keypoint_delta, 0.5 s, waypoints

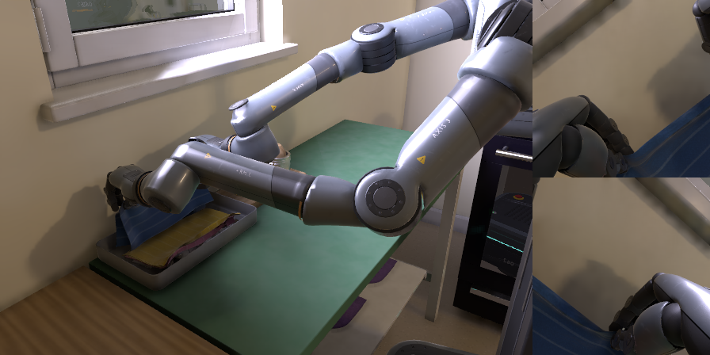R -188 434 951, -44 83 34, -66 -55 51, 0, tips 16 45 123, 24 58 126, 6 56 126, -13 48 121. L -299 435 807, -40 83 38, 61 55 -57, 0, tips 12 -46 122, 24 -54 124, 6 -59 126, -13 -49 121. Base. Camera 1344, -1 43 90, 100 3 0

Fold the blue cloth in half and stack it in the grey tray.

R515520489516510490508508496t507537477i498472486m500486493r500501500 L515520490511508490510510491t511464478i498522489m500516492r500500500 B500500500
